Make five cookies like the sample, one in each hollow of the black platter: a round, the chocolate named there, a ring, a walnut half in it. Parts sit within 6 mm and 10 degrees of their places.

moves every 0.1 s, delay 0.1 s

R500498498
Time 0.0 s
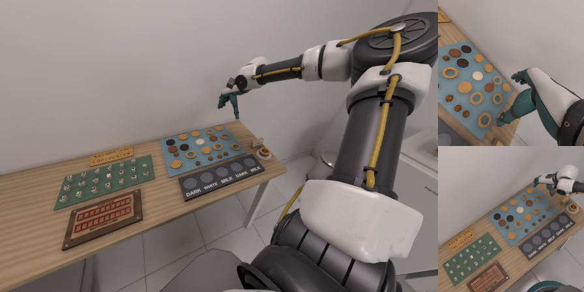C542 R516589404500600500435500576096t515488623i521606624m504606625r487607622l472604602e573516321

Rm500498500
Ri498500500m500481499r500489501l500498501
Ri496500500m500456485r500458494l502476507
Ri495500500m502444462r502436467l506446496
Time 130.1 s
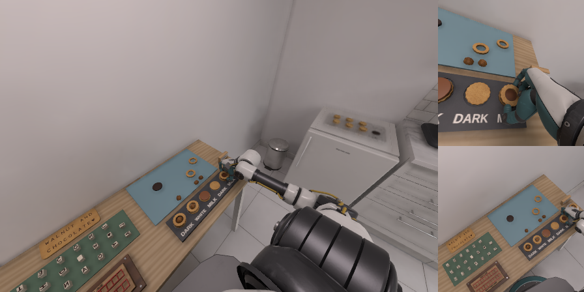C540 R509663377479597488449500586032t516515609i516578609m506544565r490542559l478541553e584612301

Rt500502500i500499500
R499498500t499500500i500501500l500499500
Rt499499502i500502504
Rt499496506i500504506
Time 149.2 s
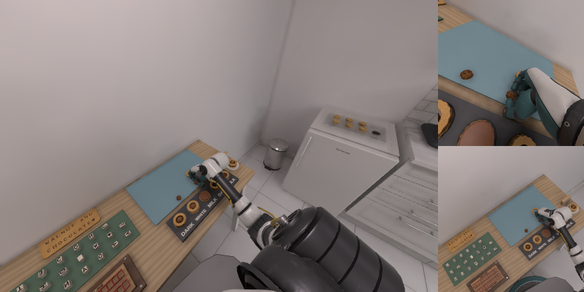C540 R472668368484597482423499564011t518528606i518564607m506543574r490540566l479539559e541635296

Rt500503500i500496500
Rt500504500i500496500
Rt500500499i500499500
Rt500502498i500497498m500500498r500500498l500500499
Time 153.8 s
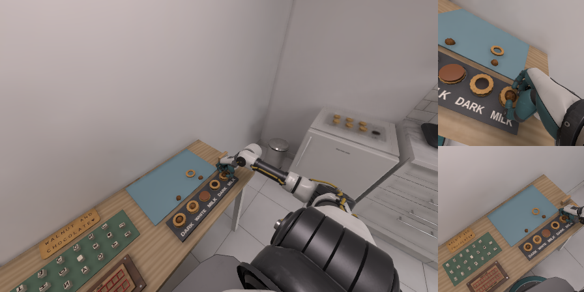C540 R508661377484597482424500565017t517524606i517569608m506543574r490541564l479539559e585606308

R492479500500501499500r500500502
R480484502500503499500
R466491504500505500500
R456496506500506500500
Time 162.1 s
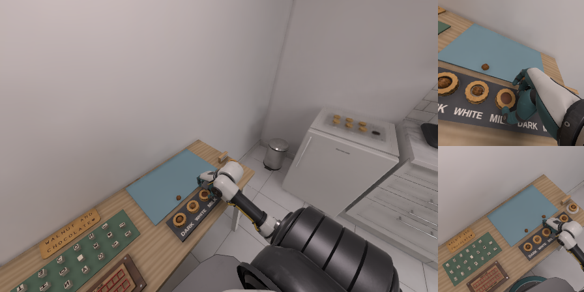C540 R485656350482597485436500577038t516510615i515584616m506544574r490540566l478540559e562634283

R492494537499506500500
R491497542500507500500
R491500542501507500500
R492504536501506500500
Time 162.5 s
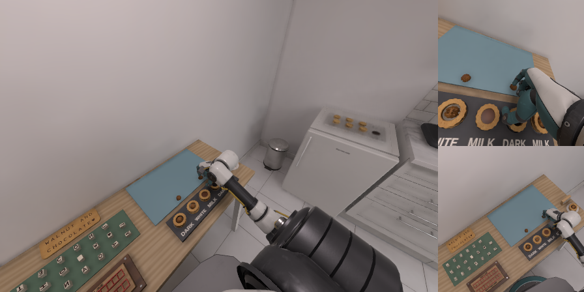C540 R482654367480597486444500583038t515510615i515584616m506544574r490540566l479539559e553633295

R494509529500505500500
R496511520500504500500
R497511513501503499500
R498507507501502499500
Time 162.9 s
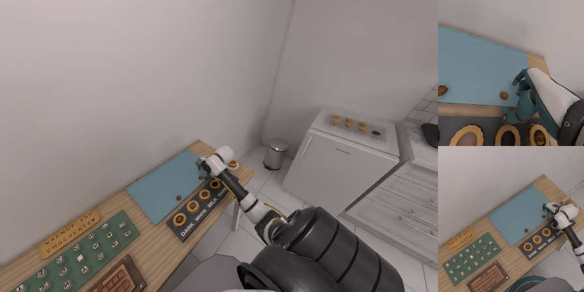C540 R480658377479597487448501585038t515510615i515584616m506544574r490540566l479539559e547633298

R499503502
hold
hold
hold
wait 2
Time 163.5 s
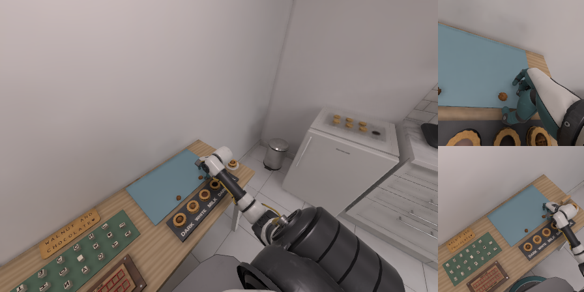C540 R480660378480597487449501586038t515510615i515584616m506544574r490540566l479539559e545633298

hold
R500498499
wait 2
R493507496500500501500t501510492i502489491
R488515494t501511491
R490519494t501510493i502490493
R496515497501501500500t499498500i499502499
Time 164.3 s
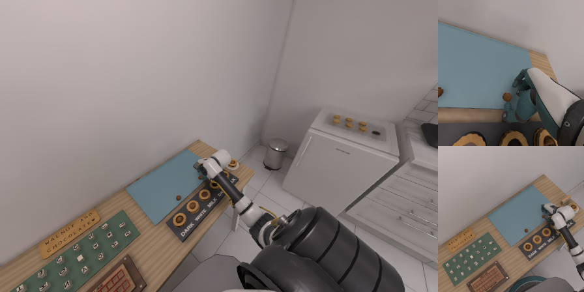C540 R477664377479597487449500586024t516520608i517574608m506544574r490540566l479539559e542634297

R500509499t500502499i500498499m500500497r500500498l500500498
Rt500498499m500500501r500501500l501500500
R500499499t501502498i501495499m500500499r500501499l500500499
Rt501502500i500499501m500500502r500500501l500500501
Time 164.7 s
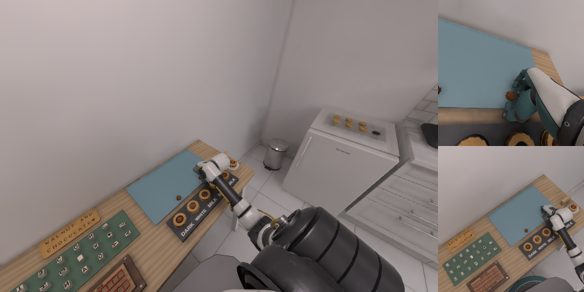C540 R477667377479597488450500586022t516520606i517571607m506543574r490540565l479539559e541635295

Rt500502500i500500501m500500499
Rt500503500i500496500m500500501r500500501
Rt500504500
Rt501504500i501495500
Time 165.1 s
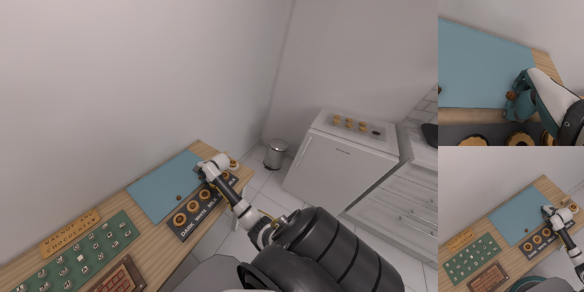C540 R477667377479597488450500587018t517523606i517569608m506543574r490540566l479539559e541635294

Rt501504500i501495500
hold
Rt500502500i500495500
Rt500502500i500495500
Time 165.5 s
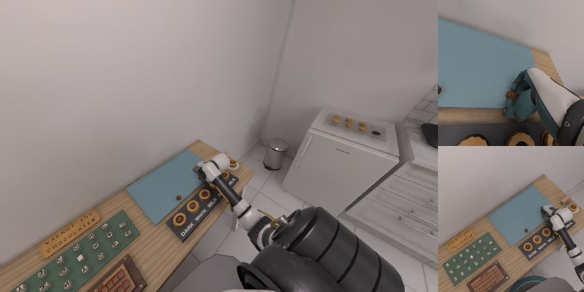C540 R477667377479597488450500587010t517528606i518563608m506543574r490540566l479539559e541635294

Rt500503500i500495500
Rt500504500i500495500
Rt500501499i500499499
Rt500503498i501496498m500500497r500500497l500500498
Ri501496497l501500497
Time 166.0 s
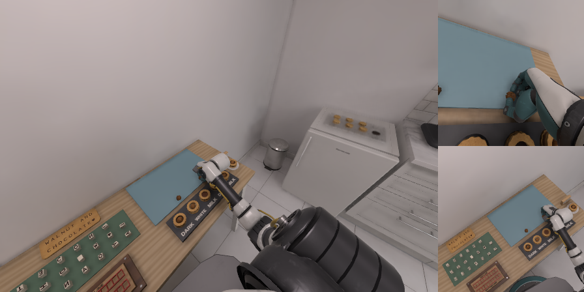C540 R477667377479597488450500587008t517529607i518560608m506543574r490540566l479539559e541635295

R500498499t500504498i501495497m500500497r500500497
R500496499500499500500m500500497r500500497l501501497
R499492499i501494498m500500497r500500497
R499486499m500500497r500500497l500500498
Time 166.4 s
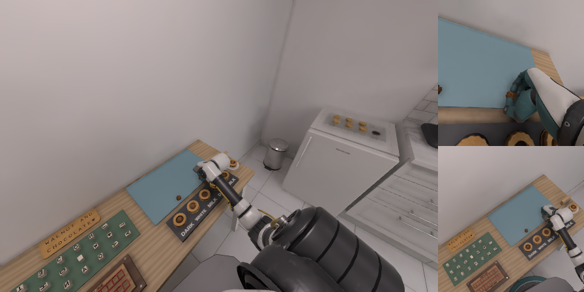C540 R477666376479597488449500586007t518530607i518561608m506544569r490540562l479540555e541635295

R499486499m500500497r500500497l500500498
hold
Rm500500497r500501498l500501498
hold
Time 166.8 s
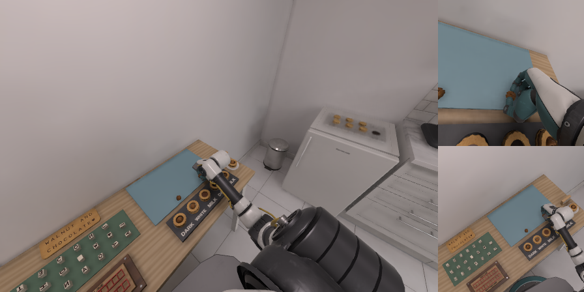C540 R477663376479597488449500586007t518531607i518561609m506544566r490540559l479540553e541635296

hold
R504490497500497500500i501494496m500501499r500501499
R509481493500494500500
R517476487500491500500
R524476482500488500500
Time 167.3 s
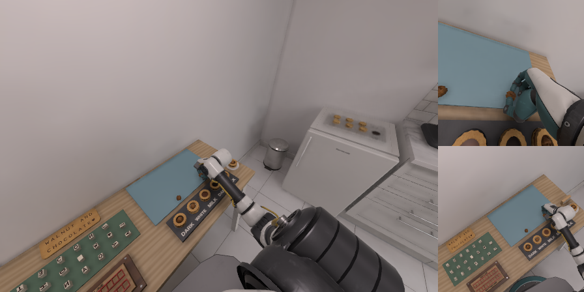C540 R479659375480597487445500583007t518531607i518561609m506544564r490541558l479541552e549633298

R529483478500487500500
R531493477500487500500
R528503478499489500500
R522508482499490500500
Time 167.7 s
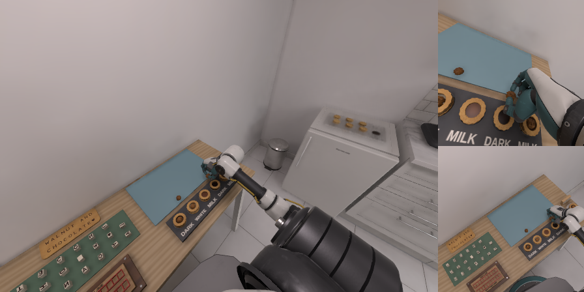C540 R491654367483597484431499572007t518531607i518561608m506545564r490541558l479541552e574621300

R514513488499492500500
R507515494500494500500
R502513497
R500509499
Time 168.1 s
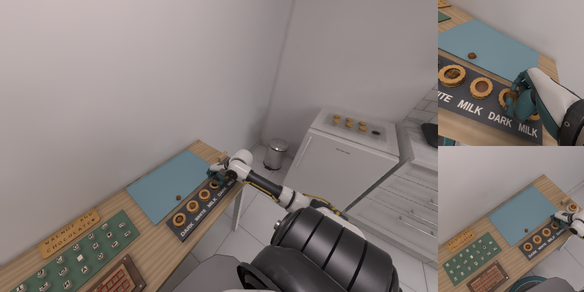C540 R496659363484597482424500565007t518531607i518561608m506545564r490541558l479541552e580617300

R499504500
hold
hold
R499499499
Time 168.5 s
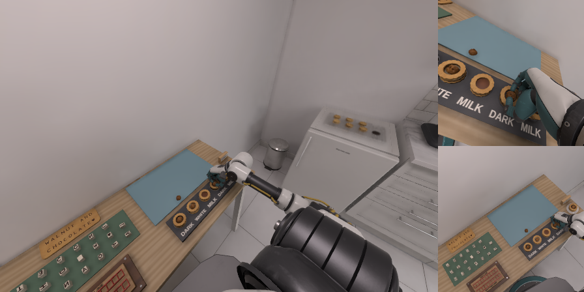C540 R497662362484597482424500565007t518531607i518561608m506545564r490541558l479541552e579618299

hold
Rt500501499i501497498
R499498499t499500500i500499500
R499496500t500498500i500502500
R499494500t500495501i499505500
R499489499t500492501i499509500m500499503r500500502l500500502
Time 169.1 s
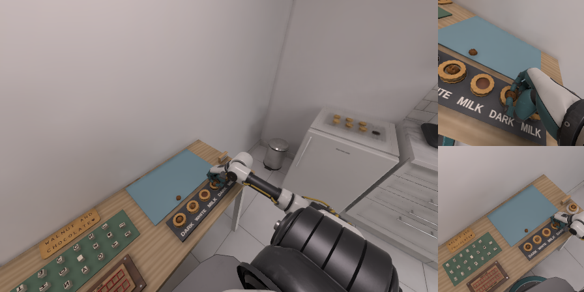C540 R497661362484597482424500565009t518530607i518562608m506545564r490541558l479541552e579618299

R499481499t499495500i499507499m500499506r500498503
R494480498500497500500t499498499m500499507r500499506l500499505
R484486495500492500500m500500506
R473493492500487500500m500500504r500500504l500500503
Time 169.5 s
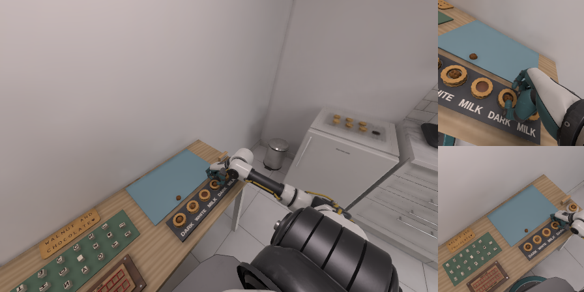C540 R495655362485597482422500563018t517524607i517570608m506543570r490540562l478540556e579616302

R464496490500483499500l500500502
R460497488500481499500m500500502r500500502
R459498488500480500500l501499502
R459498488500480500500
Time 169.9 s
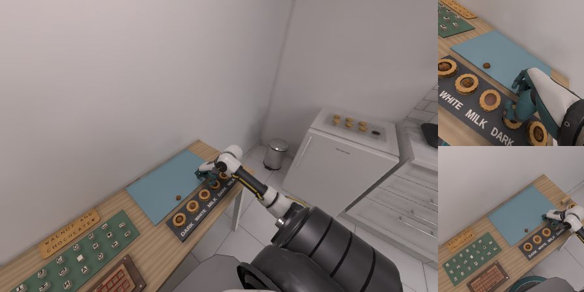C540 R481654357490597478409500542018t517524607i517570607m506543574r490540565l478540558e556629301

R459498487500480500500
R460499487500480500500
R460500487500481500500
R464504489500482500500
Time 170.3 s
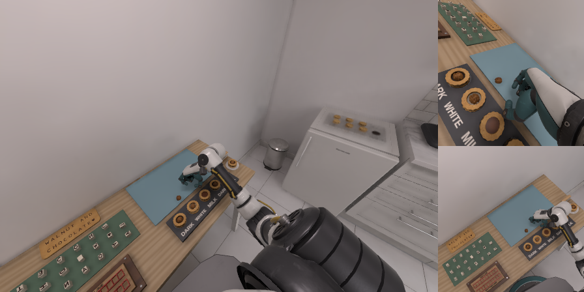C540 R466654353497597476401500515018t517524607i517570607m506543574r490540566l479539560e531633301

R471509490500484500500
R479511492500487500500
R487510495500491500500
R493507497501495500500
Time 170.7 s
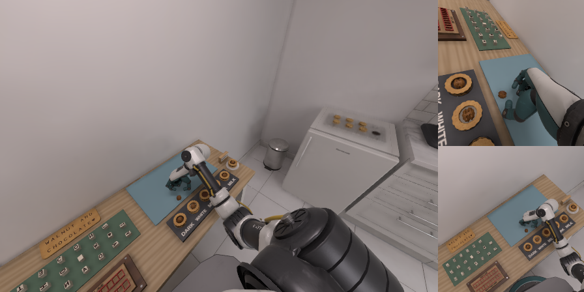C540 R455658349502597476400500494018t517524607i517570607m506543574r490540566l479539560e518631301

R497503498501498500500
hold
R500498499500500500500
hold
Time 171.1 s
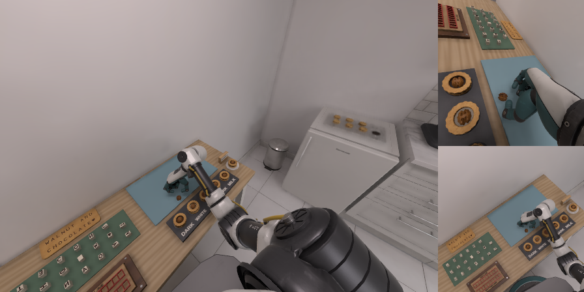C540 R454660349503597476400500490018t517524607i517570607m506543574r490540566l479539560e517631300

R500500498t500499500i500501500
R500507492
R500515487
R500518489
R500515495
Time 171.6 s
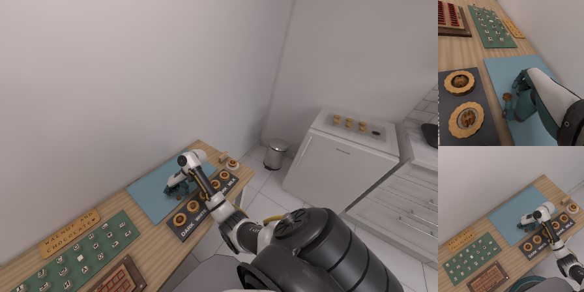C540 R454665346503597476400500491019t517523607i517571608m506543574r490540566l479539560e517633297

R501509498
hold
hold
hold
Rt500505500i500495500
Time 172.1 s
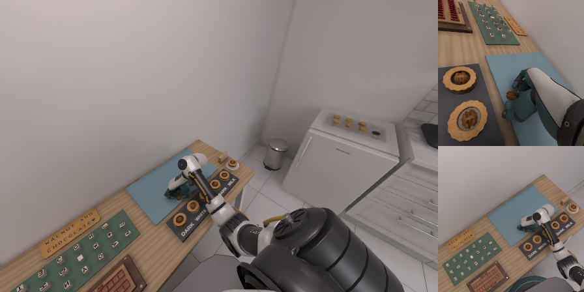C540 R454668345503597476400500491019t517523607i517571608m506543574r490540566l479539560e518633296

hold
Ri500495500
Ri501495500
Ri501495500
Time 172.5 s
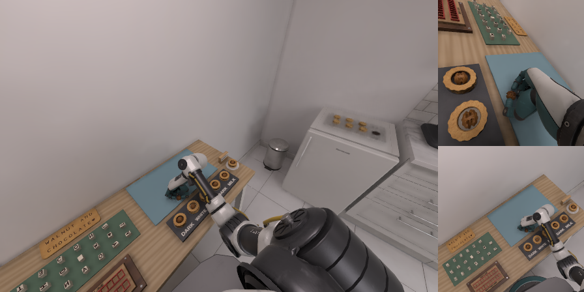C540 R454668345503597476400500491011t517528607i517565608m506543574r490540566l479539560e518633296

Rt500497500i500495500
Ri500495500
Ri500495500
Ri500495500
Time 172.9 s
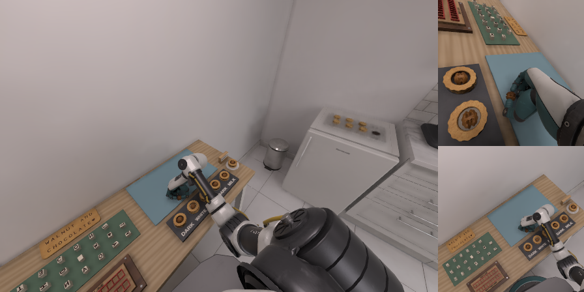C540 R454668345503597476400500491011t517525607i518559608m506543574r490540566l479539560e518633296

Ri500495500
Ri501495500
Rt500501499i500499499
Rt500504499i500498498m500500498r500500499l500500499
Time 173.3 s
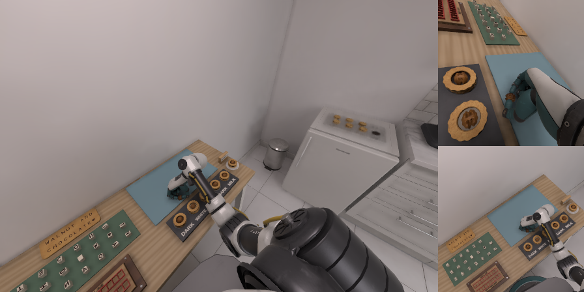C540 R454667345503597476400500491010t517524607i519556609m506543574r490540566l479539560e518633296

Rt500506498i500497497m500500497r500500497l500500497
R499498499
R499496499i501495497m500500497r500500497
R500492499500500501500t500502498i501494497m500500497r500500497l501501498
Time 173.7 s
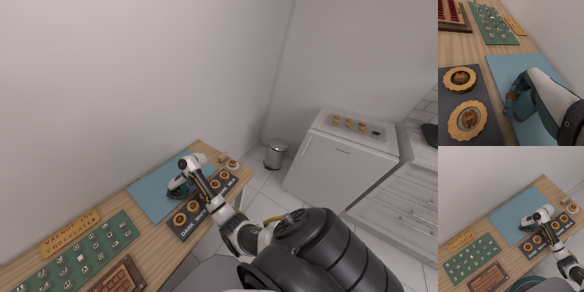C540 R454667346503597476400500491008t517528607i518559609m506543571r491540563l479539557e518633296

R500486499m500500497l501501498
R500487499m500500497r500500497l500501498
hold
R500497498m500500497r499501498l500500498
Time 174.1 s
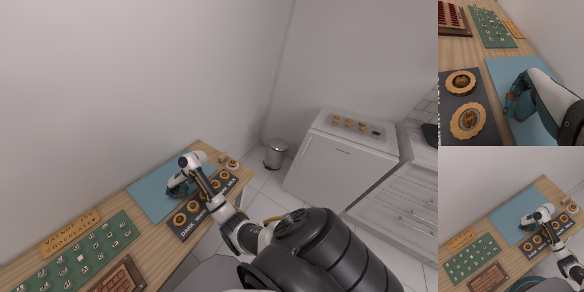C540 R454663346502597476400499491009t518527607i518558609m506543568r491540560l479540554e518633297

hold
hold
Rm500501499r500501499l500501499
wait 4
R502495499500503500500
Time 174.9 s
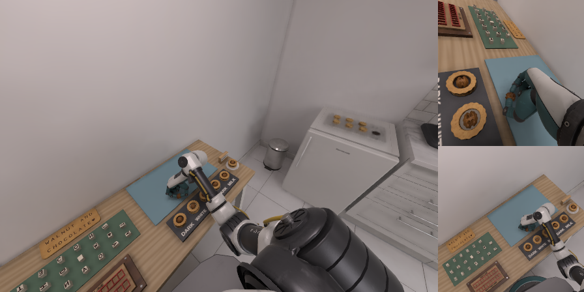C540 R454663345502597476400499491009t518527607i518558609m507544565r490542558l478541552e518633297

R505491499500507500500
R508486499500511500500
R510484499500514500500
R513483500500516500500
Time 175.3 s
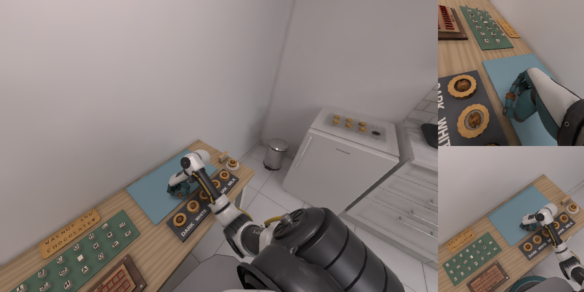C540 R456660345499597476400499502009t518527607i518558609m506544565r490542558l478541552e521634296

R516483500500518499500
R519486501500519500500
R522491501500519500500
R524496501500518500500
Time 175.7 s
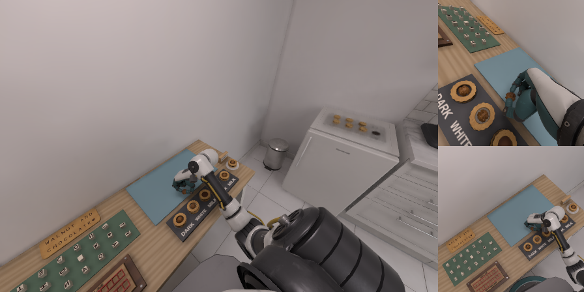C540 R463654346493597477404499527009t518527607i518558609m507544565r490542558l478541552e531636293

R523498500500518500500
R523499500499518500500
R523499501500519500500t498502498i501493496r500501499
R523499501500518500500
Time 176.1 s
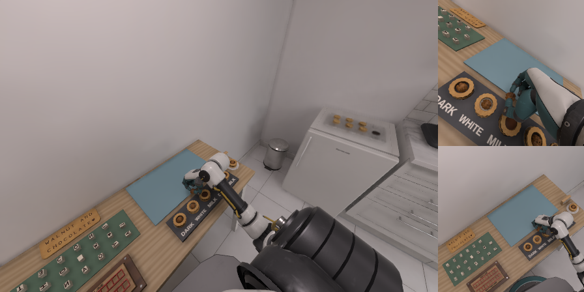C540 R473654347486597479416500554009t518527607i518558609m507544565r490542558l478541552e548637288

R522501500500517500500
R520503500500516499500
R517506501500515499500
R512508501500513500500
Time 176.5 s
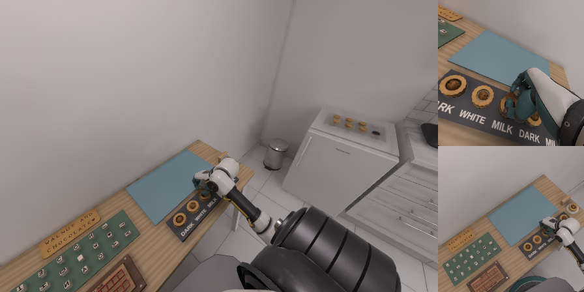C540 R482655348482597483431500572009t516527607i518558609m507544565r490542557l478541552e558635284

R508509500500511500500
R504509499500509499500
R501509499500506499500
R499509499500503500500
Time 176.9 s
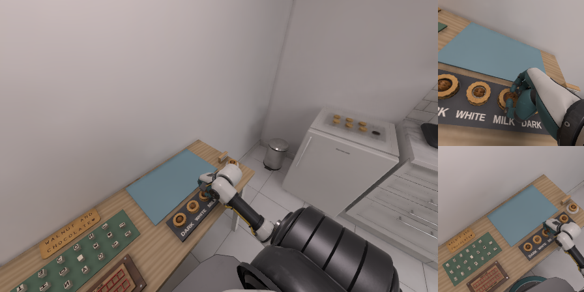C540 R484659348480597485441500580009t516527607i518558609m507544565r490542557l478541552e558637278

R499507500
R499504500
hold
hold
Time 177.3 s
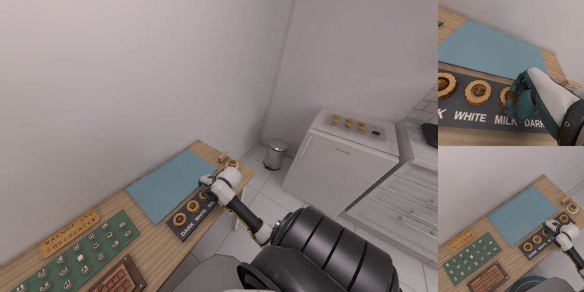C540 R484662349480597485441500581009t516527607i518558609m506544565r490542557l478541552e558637277

hold
hold
hold
R498499500
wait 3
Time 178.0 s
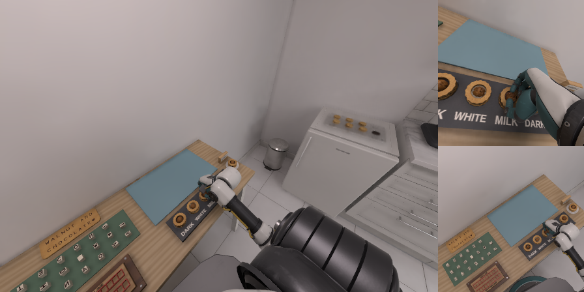C540 R484662349480597485441500581009t516527607i518558609m506544565r490542557l478541552e557637277

Rt500501499i501497498
R499498500t501500500i500499500
R499496500t500498500i500502500
R499493499501500499500t499495501i499505500
R499485499t499492501i499512499m500500502r500500502l500500502
R499478499t500498499m500499505l500500503
